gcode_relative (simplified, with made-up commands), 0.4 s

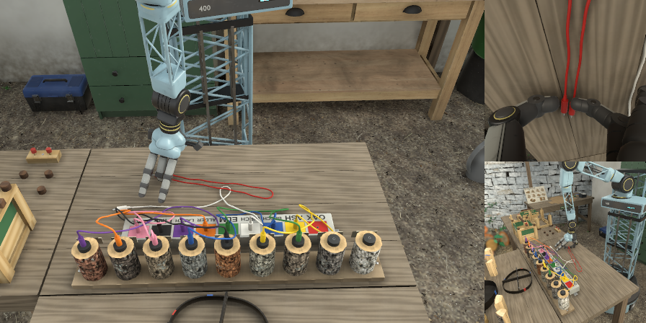R 438 -267 811, 1 -18 -98, 87 -49 9, 17, tips 0 -22 158, 30 125 157, 0 19 160, -30 124 157. Camera 1418 -291 1751, -70 19 -69, 28 96 -1

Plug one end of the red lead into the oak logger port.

G91 G1 X-11.9 Y-15.9 Z-0.6 A0.0 B0.0 C-1.0 S18.4
M100 (middle) 0.0 1.1 0.4
